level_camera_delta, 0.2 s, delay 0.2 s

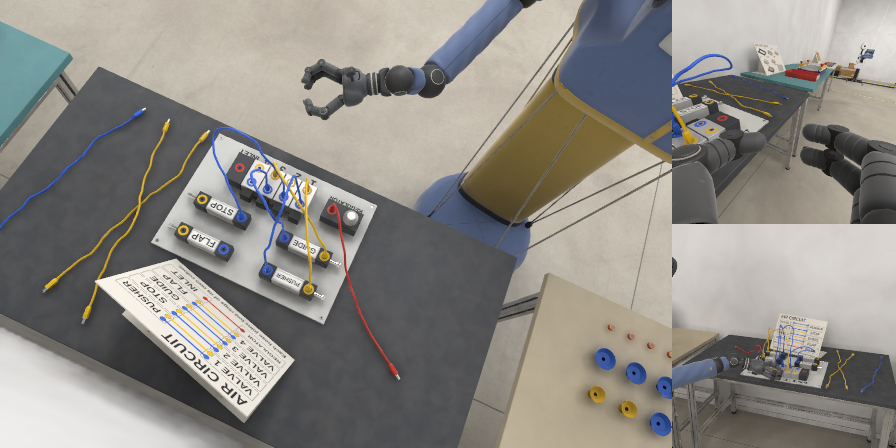R 25 1097 761, -96 28 -2, -3 -2 100, 40, tips 0 -32 159, 15 31 160, -15 31 160. Base. Camera 1251, 10 94 32, 99 -10 0

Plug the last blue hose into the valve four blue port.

R500500500500500500499i500500500m500500500 B515413500
